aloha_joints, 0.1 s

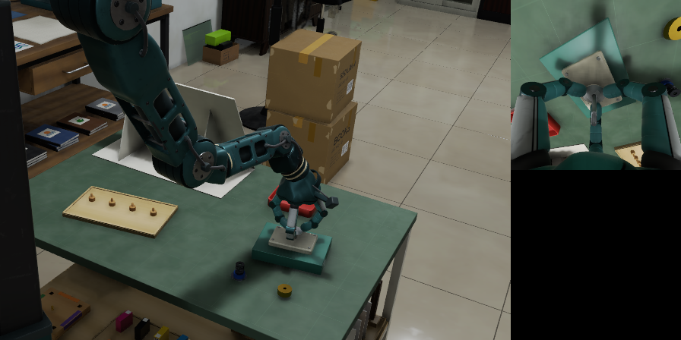R joints -14 23 62 -27 -54 -136, 559 78 59, 0 0 -100, -94 35 0, 27, tips 0 -25 136, 18 10 136, -18 10 136. Torso joints 831. Base. Camera -297 -812 871, 56 68 -47, 80 -60 7
[-0.246, 0.409, 1.082, -0.470, -0.942, -2.369, 0.18, 0.000, -0.025, 0.136, 0.018, 0.010, 0.136, -0.018, 0.010, 0.136, 0.831, 0.000, 0.000, 0.000]

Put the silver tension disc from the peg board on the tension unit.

[-0.246, 0.408, 1.083, -0.470, -0.942, -2.369, 0.09, 0.000, -0.023, 0.136, 0.016, 0.009, 0.135, -0.015, 0.008, 0.134, 0.831, 0.000, 0.000, 0.000]
